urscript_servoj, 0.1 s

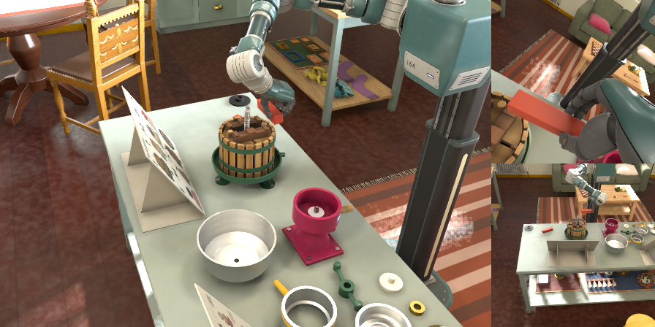R joints 101 30 -113 86 -54 105 55, 480 -138 310, -6 -18 -98, -100 -1 6, 23, tips 15 28 124, 24 66 126, 6 66 125, -10 43 56, -22 42 51. Torso joints 766. Base. Camera 1007 875 980, -32 -74 -60, -92 39 1
servoj([1.7604, 0.5212, -1.9804, 1.5085, -0.9445, 1.8242, 0.9571])
rq_move(195)
set_thumb([0.015, 0.028, 0.124])
set_index([0.024, 0.066, 0.126])
set_middle([0.006, 0.066, 0.125])
set_ring([-0.010, 0.043, 0.056])
set_little([-0.022, 0.042, 0.051])
set_torso([0.766])
set_base([0.000, 0.000, 0.0000])

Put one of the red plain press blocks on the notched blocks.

servoj([1.7976, 0.5282, -2.0694, 1.3596, -0.9453, 1.8916, 0.7889])
rq_move(234)
set_thumb([0.018, 0.051, 0.116])
set_index([0.022, 0.053, 0.122])
set_middle([0.006, 0.055, 0.121])
set_little([-0.021, 0.041, 0.052])
set_base([0.000, 0.000, 0.0001])
